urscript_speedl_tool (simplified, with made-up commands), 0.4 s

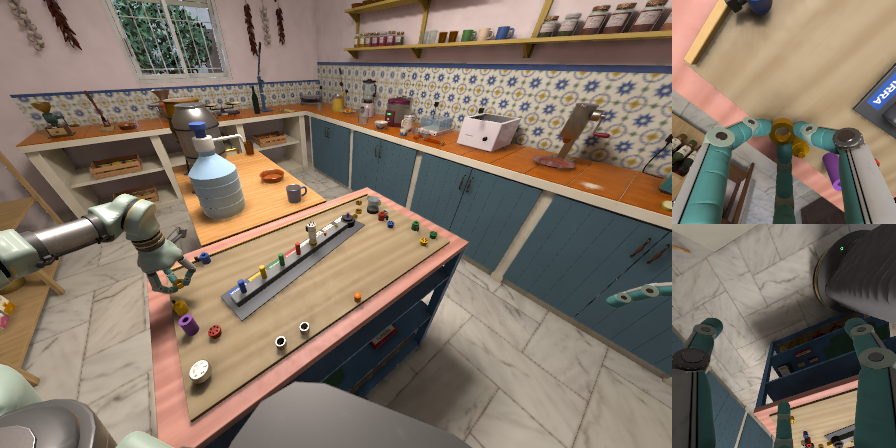R 480 320 143, 0 100 0, -95 0 32, 142, tips 0 -82 147, 71 41 147, -71 41 147. L -452 514 414, 0 100 0, 93 0 37, 23, tips 0 20 145, 20 -12 146, -13 -7 145. Base. Head 19 36. Camera 588, 0 59 81, 100 0 0

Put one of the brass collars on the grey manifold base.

right: speedl(in_tool([0.000, -0.001, 0.000, 0.00, 0.00, 0.00]), a=5)
right: rq_move(0)
right: set_thumb([0.000, 0.000, 0.000])
right: set_index([0.000, 0.000, 0.000])
right: set_middle([0.000, 0.000, 0.000])
left: speedl(in_tool([-0.074, 0.180, -0.092, 0.00, 0.00, 0.00]), a=5)
left: rq_move(241)
left: set_thumb([0.000, 0.000, 0.000])
left: set_index([0.000, 0.000, 0.000])
left: set_middle([0.000, 0.000, 0.000])
set_base([0.000, 0.000, 0.000])
set_head([0.00, 0.00])
